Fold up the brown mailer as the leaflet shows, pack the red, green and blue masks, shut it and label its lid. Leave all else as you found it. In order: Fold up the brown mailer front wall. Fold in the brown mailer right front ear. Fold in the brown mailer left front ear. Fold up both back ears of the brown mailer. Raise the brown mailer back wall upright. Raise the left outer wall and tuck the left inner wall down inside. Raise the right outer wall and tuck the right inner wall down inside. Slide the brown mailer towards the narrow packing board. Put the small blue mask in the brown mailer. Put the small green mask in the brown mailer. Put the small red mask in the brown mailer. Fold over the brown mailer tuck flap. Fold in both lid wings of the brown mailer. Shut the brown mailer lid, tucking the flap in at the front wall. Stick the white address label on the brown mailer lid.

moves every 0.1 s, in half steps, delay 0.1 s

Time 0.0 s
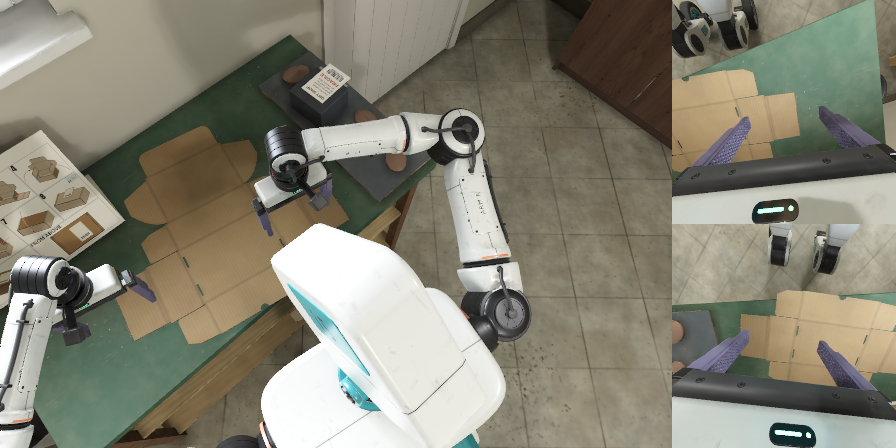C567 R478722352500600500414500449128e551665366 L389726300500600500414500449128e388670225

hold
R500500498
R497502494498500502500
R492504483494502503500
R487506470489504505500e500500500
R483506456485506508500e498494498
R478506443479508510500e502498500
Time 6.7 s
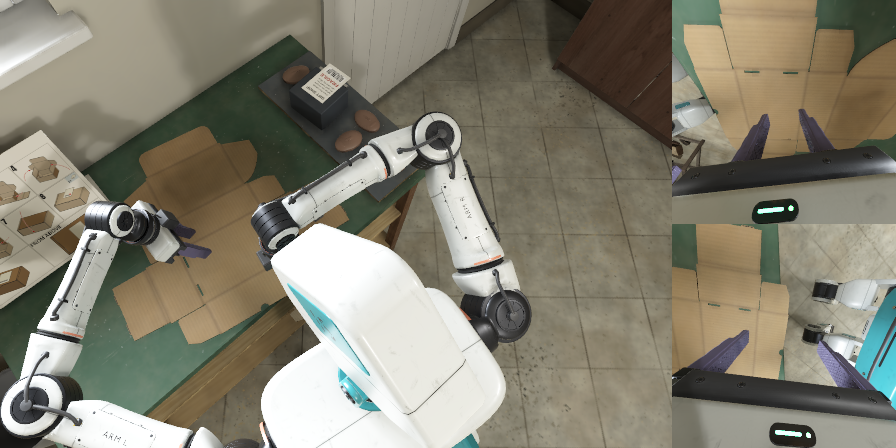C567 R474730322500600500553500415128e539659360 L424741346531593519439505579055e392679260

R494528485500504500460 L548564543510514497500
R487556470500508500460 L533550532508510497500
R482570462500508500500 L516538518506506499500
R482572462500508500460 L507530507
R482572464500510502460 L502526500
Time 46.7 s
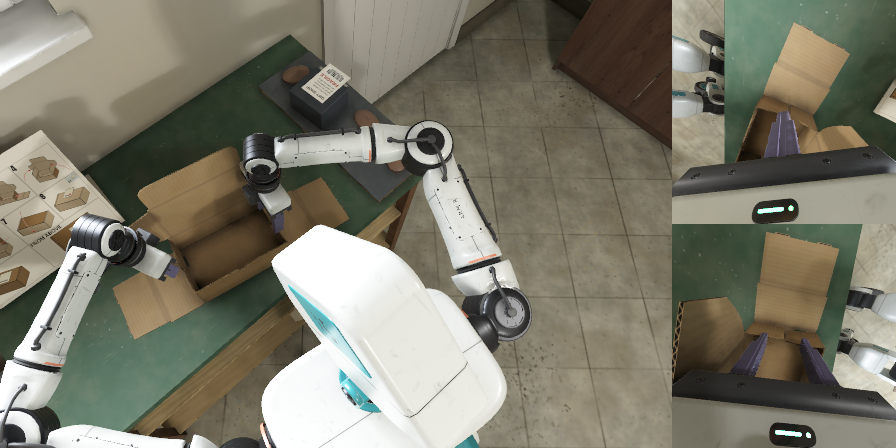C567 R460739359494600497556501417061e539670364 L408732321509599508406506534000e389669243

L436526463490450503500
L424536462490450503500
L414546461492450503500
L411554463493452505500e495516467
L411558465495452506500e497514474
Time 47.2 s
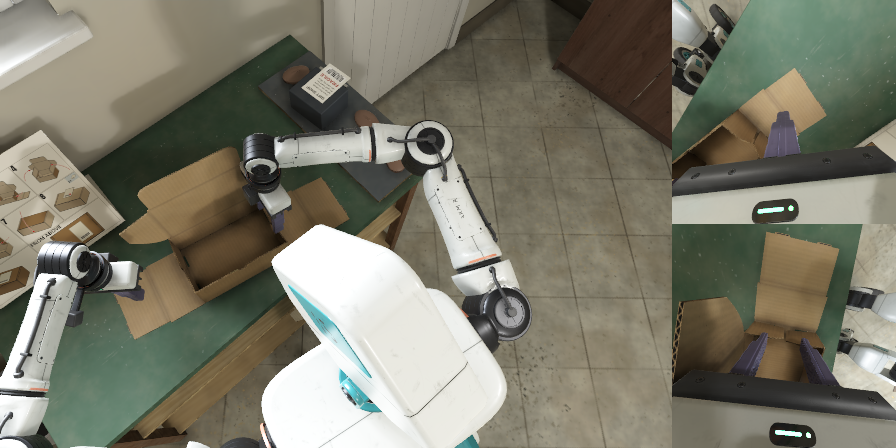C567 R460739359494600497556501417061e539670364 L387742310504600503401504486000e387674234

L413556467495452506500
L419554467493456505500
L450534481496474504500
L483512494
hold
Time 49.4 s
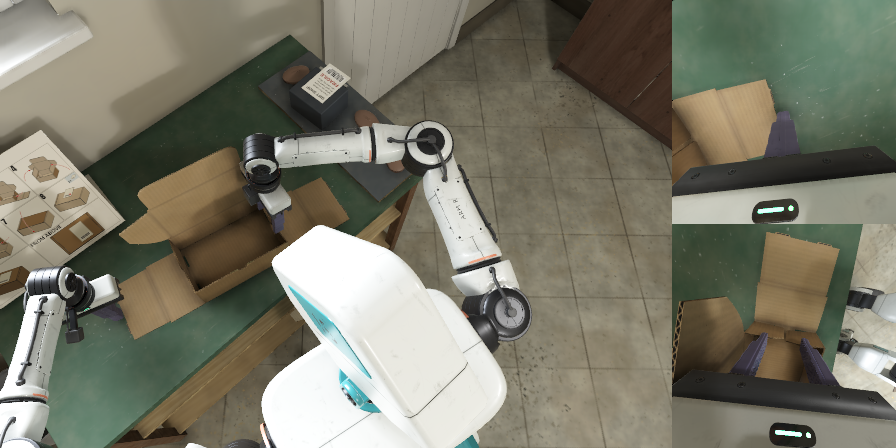C567 R460739359494600497556501417061e539671364 L373759306499600500410499457000e386679233

L507504507
hold
hold
L505502507515502506500
L503498506529502511500
L503498506533498513500
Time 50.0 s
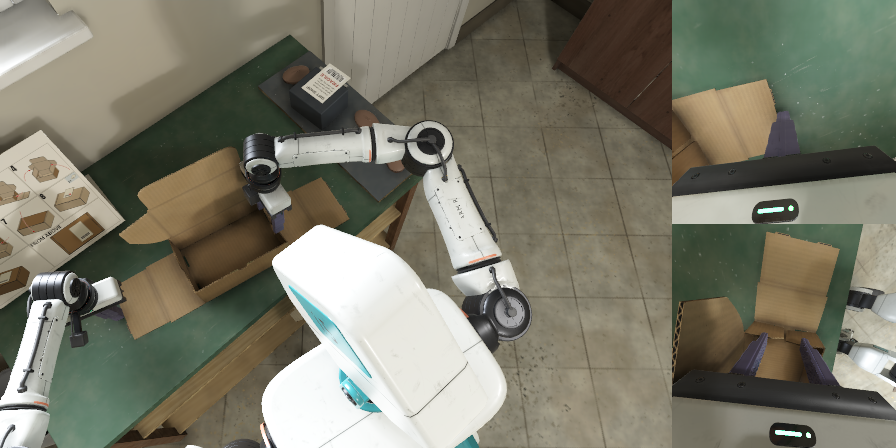C567 R460739359494600497556501417061e539671364 L373759306494599510410499457000e386680226

L505496507533494513500
L507496507531488509500
L507492507528482503500
L509482509527482493500
L509472509526488485500
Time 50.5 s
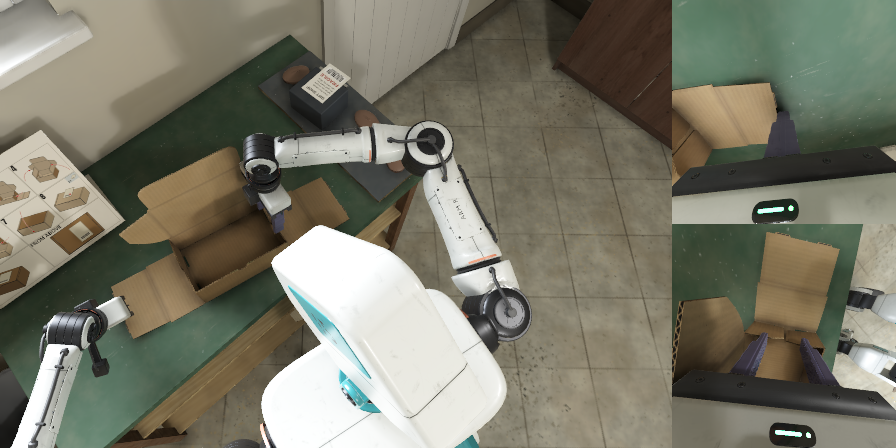C567 R460739359494600497556501417061e539671364 L373756306484592534416505445000e389684209

L513464511525494476500
L517456514523498470500
L520452516521500468500
L524452519521502468500
L530452521519504472500
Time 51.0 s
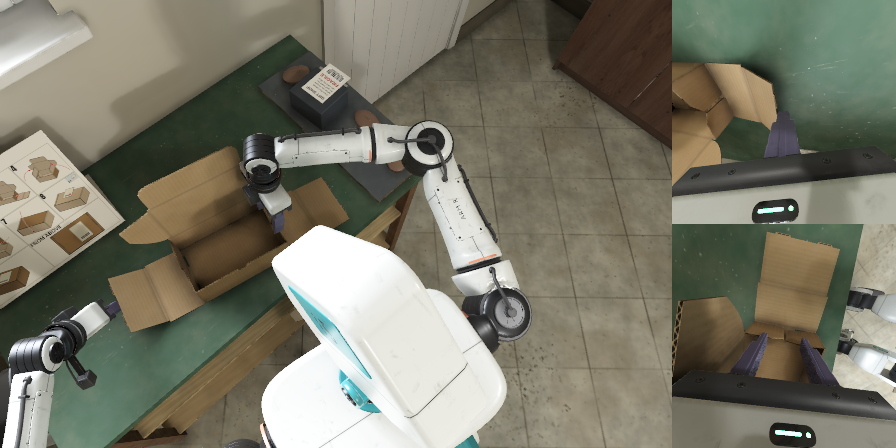C567 R460739359494600498557501418061e539671364 L378744308505585553423537448000e392686200

R504536500 L534452526516504478500
L541460528511506487500
L541468528507506495540
L526484519504504498540
L509496509502502498540
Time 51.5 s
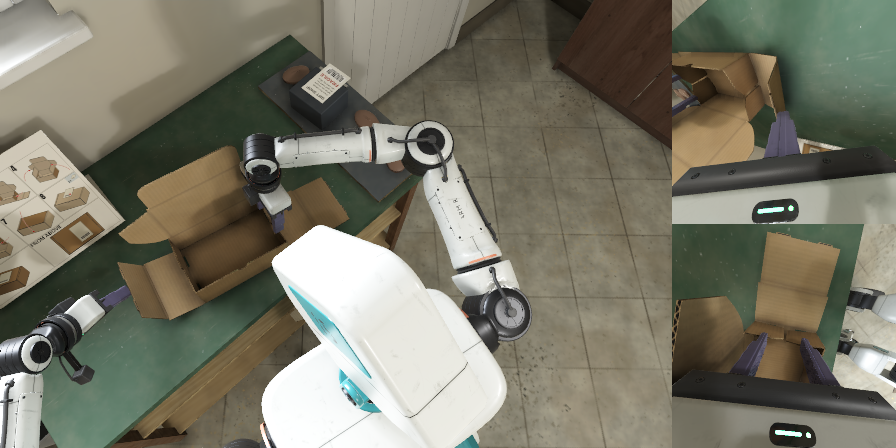C567 R460739359494600498557502418062e539671364 L387734314516579560426550455000e392685201

L500502504500500498540
L500502502500500500540
L498502502500500500540
L498502502498500500540
L500502502498500500522
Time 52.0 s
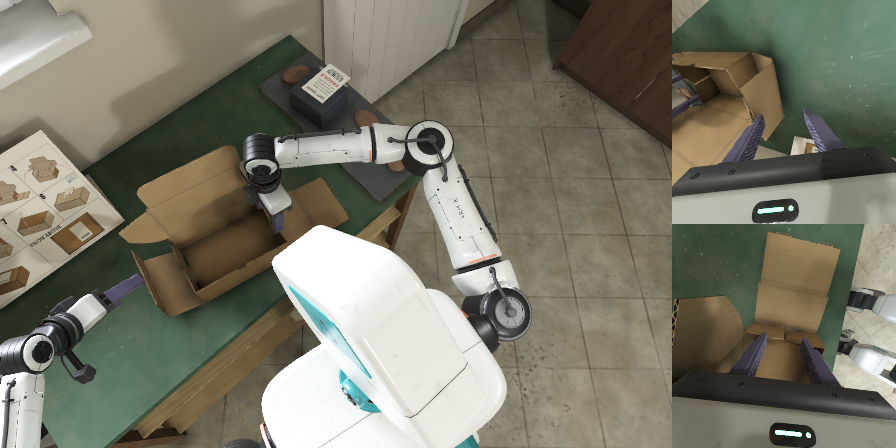C567 R460739359494600498557502418061e539671364 L387734314516579560426550455092e392685201

hold
hold
L501506506502500496500
L512512519510500483500
L521518532517500470500
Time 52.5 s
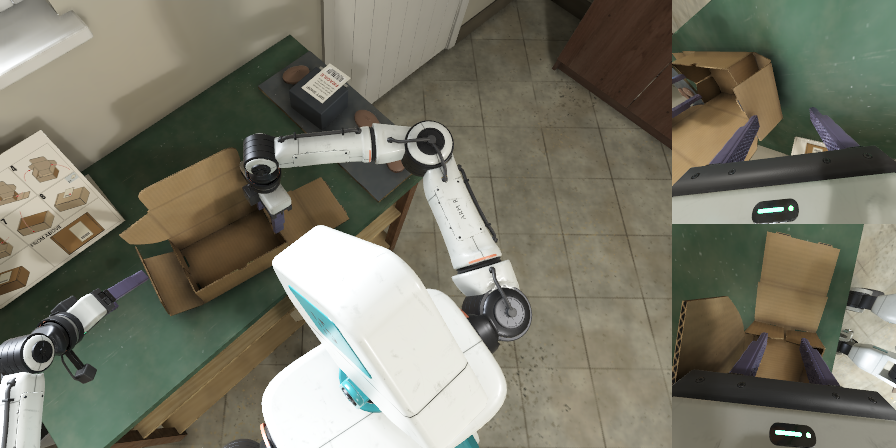C567 R460739359494600497557501418061e539671364 L388735316521575562429555457095e392685201

L526522539522500466500
L528524541522500464486
Re496514502 L528524541522500464500e491504525
L528522541520500466470
L529510545
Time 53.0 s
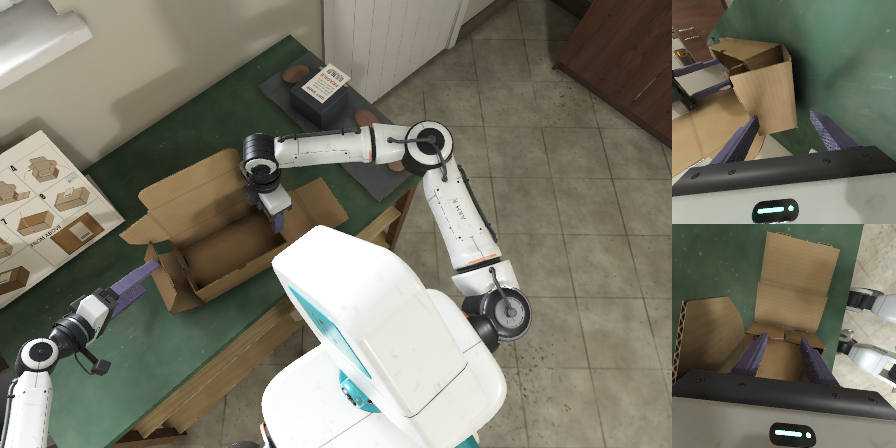C567 R460739359494600497557501418061e539671364 L396740326543550575452583472095e389687206

L533502548500498498466
L533498546495496510500
L532500542492496515496
L530500537490496523500
L529498533487496529496e494460534
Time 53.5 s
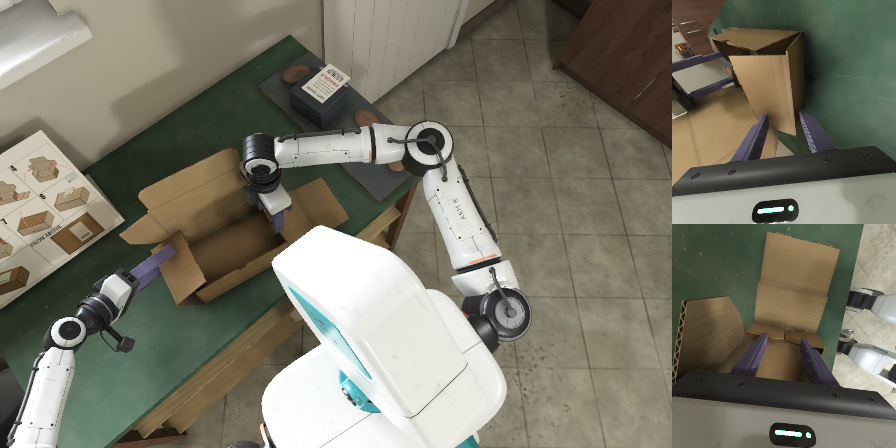C567 R460739359494600497557501418061e539671364 L405740337536557574445577467057e387684214

L525498529485494533500
L521500526484496537497e497454544
L516504520486496539500e499472546
L510510515488494539497e499478544
L509520513490494539500
